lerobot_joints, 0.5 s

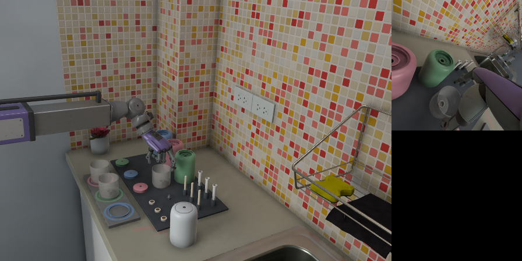R joints 13 87 221 -34 -71 68, 777 -260 96, 0 0 -100, 27 -96 0, 83, tips 15 -2 122, 23 96 121, 7 97 123, -9 31 78, -18 32 70. Torso joints 656. Base. Camera -36 -1105 746, 70 59 -40, 66 -75 5
{"j1.pos": 13.1, "j2.pos": 86.9, "j3.pos": 221.3, "j4.pos": -33.8, "j5.pos": -70.6, "j6.pos": 67.9, "grip.pos": 89, "thumb_x.pos": 14.7, "thumb_y.pos": -1.7, "thumb_z.pos": 121.8, "index_x.pos": 23.4, "index_y.pos": 96.1, "index_z.pos": 121.4, "middle_x.pos": 6.6, "middle_y.pos": 97.1, "middle_z.pos": 123.1, "ring_x.pos": -8.6, "ring_y.pos": 31.5, "ring_z.pos": 78.3, "little_x.pos": -18.2, "little_y.pos": 32.3, "little_z.pos": 70.0, "t1.pos": 656.1, "forward.pos": 0.0, "left.pos": 0.0, "turn_left.pos": 0.0}

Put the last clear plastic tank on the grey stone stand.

{"j1.pos": 13.0, "j2.pos": 85.4, "j3.pos": 222.2, "j4.pos": -34.1, "j5.pos": -69.3, "j6.pos": 68.8, "grip.pos": 78, "thumb_x.pos": 14.7, "thumb_y.pos": 4.9, "thumb_z.pos": 121.8, "index_x.pos": 23.3, "index_y.pos": 89.3, "index_z.pos": 122.5, "middle_x.pos": 6.6, "middle_y.pos": 91.0, "middle_z.pos": 123.0, "ring_x.pos": -8.6, "ring_y.pos": 31.2, "ring_z.pos": 77.7, "little_x.pos": -17.5, "little_y.pos": 32.0, "little_z.pos": 70.2, "t1.pos": 656.1, "forward.pos": -0.1, "left.pos": -0.1, "turn_left.pos": 0.0}
